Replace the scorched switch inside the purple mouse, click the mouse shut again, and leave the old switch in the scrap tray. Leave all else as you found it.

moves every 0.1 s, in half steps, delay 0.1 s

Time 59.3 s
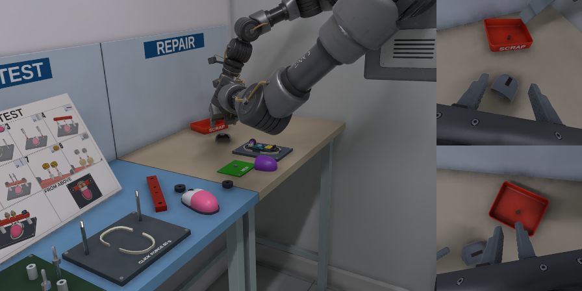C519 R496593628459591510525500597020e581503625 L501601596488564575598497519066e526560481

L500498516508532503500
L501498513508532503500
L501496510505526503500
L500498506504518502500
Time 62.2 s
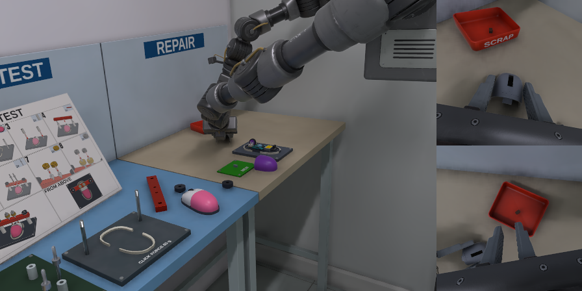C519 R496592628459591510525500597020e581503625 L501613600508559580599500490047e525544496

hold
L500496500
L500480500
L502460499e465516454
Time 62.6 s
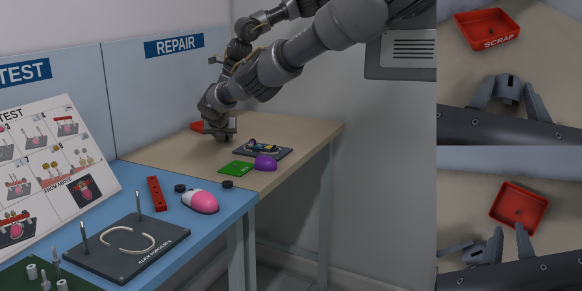C519 R496593628459591510525500597020e581503625 L501613600508559580599500490046e525543496

L503446495500498500500e461516446
L506444492500494500500
L512456487500484500500
L518474479500476500500
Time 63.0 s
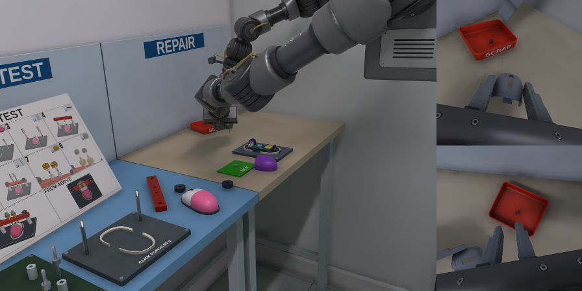C519 R496592628459591510525500597020e581503625 L501603599506559580600500492046e518547486

L523488472501470502500
L525494468503466500500
L529498467502464499500
L528498468500464500500
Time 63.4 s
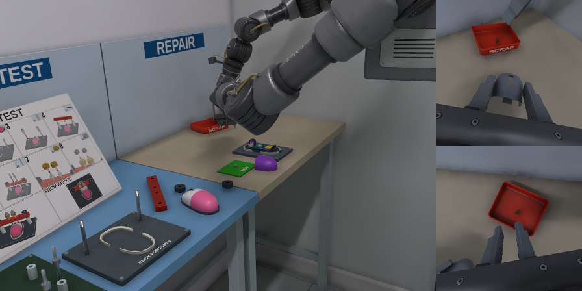C519 R496593628459591510525500597020e581503625 L506599594489559580599500513046e519558474

L526498466500464500500
L528498465501464502500
L528498465501464502500
L527500464498464501500
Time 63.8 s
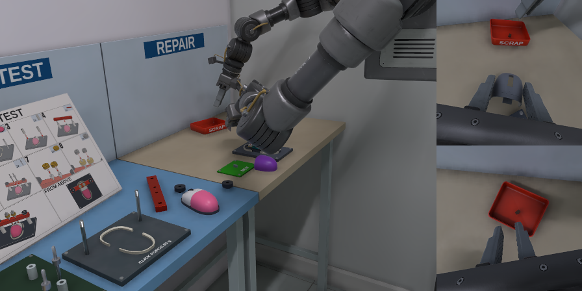C519 R496592628459591510525500597020e581503625 L512599586469559575592500539046e525567468

L527498464498464501500
L528498465500464500500
L528498465500464500500
L529498464498464501500
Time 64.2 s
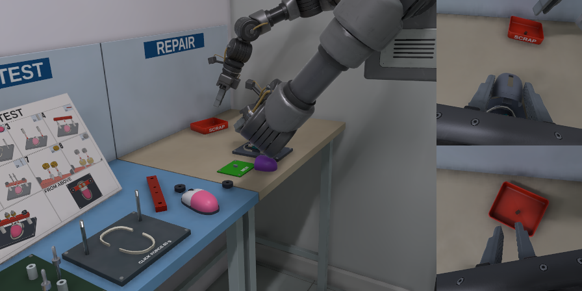C519 R496592628459591510525500597020e581503625 L518599578450559564579500562046e526567469

L527498464498464501500
L524500466498466501500
L516508476501474502500
L509518486500484503500
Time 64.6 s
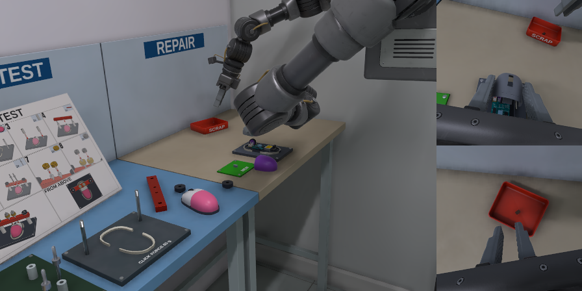C519 R496592628459591510525500597020e581503625 L524599570436559549561500579046e523558480

L505530493
L502536499500498500500
L499532498e522528489
L499522498
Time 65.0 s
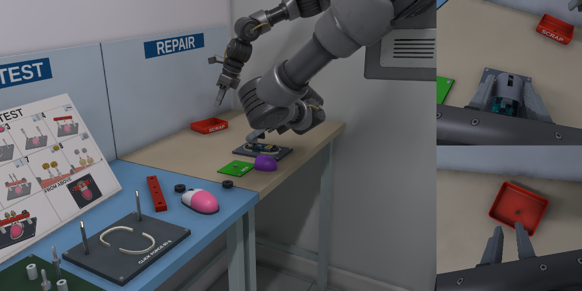C519 R496592628459591510525500597020e581503625 L525605568432559544555500584047e526558483

L500512500
hold
hold
hold
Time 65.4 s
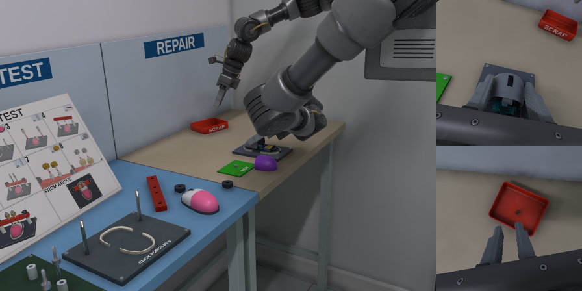C519 R496592628459591510525500597020e581503625 L525608568432559544555500584050e528561482

hold
hold
L500498500
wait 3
L500500500500498500500
L500502500500496500500
L500506500
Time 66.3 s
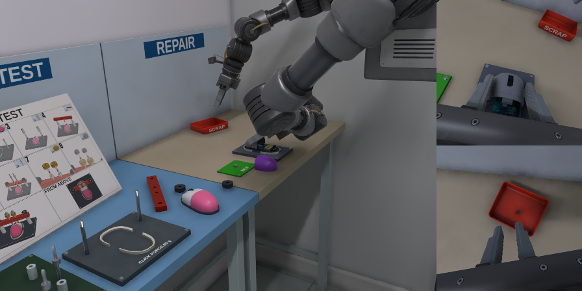C519 R496592628459591510525500597020e581503625 L525608568432559544554500584051e528560483

L502508499
L502506499
L502506499
L500504500
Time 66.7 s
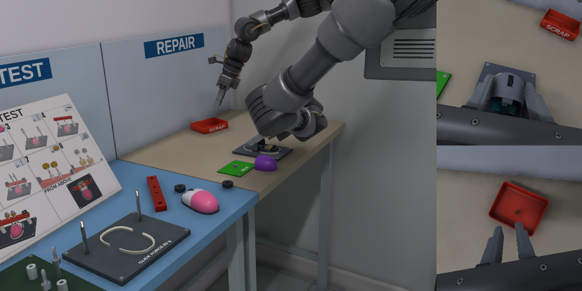C519 R496592628459591510525500597020e581503625 L525609568432559543553500585051e529561483

hold
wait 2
L500504500
L500508500
L500512500
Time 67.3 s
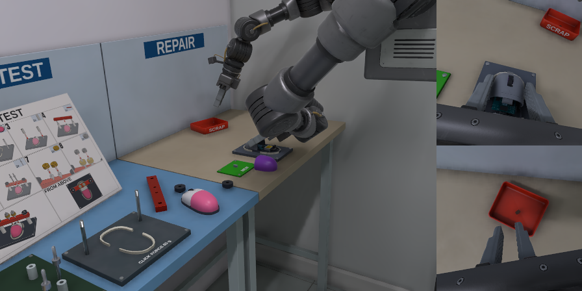C519 R496592628459591510525500597020e581503625 L525610568431559543553500585051e530561483

L500514500
L500516500
hold
L500514500
